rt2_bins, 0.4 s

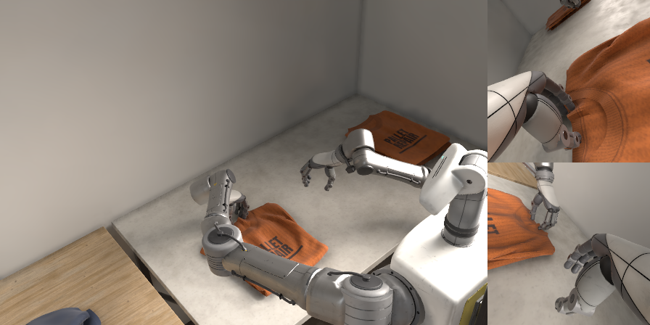R 647 -165 111, 12 7 -99, 85 50 14, 53, tips 13 16 134, 25 86 135, 6 86 135, -11 86 131. L 780 89 17, 0 -2 -100, -22 98 -2, 38, tips 14 -21 134, 25 -75 135, 6 -76 135, -11 -75 131. Base. Camera -292 746 1195, 67 -44 -60, -60 -80 -8

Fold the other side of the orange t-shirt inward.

0 128 128 128 128 128 128 124 128 128 128 128 128 128 128 128 128 128 128 128 128 128 128 128 128 128 192 128 125 128 128 132 128 128 132 128 128 133 128 128 128 128
